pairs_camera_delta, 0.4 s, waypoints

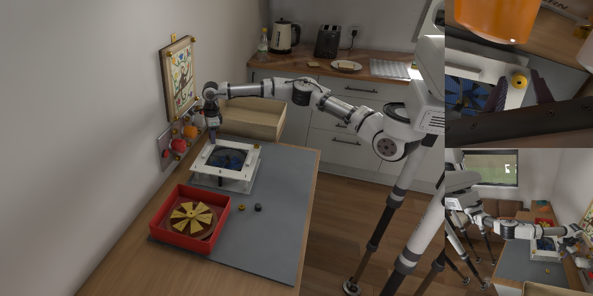R -45 -43 1296, 0 82 57, -20 -56 80, 40. Base. Camera 798, 0 -82 -57

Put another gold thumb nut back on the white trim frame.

position x=+20 y=-30 z=-9 rotation rx=-0.1 ry=-18.8 rz=-13.0 | base forward=+0 left=+0 turn_left=+0.0
